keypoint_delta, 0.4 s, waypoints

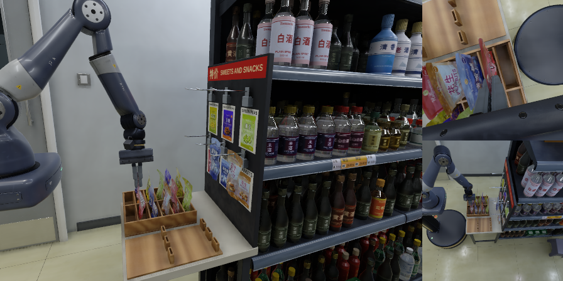R -245 331 738, 12 96 -26, -93 2 -38, 2. Camera 1203, 1 22 98, 100 -3 0

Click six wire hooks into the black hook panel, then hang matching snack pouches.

R507365514497499500506499504
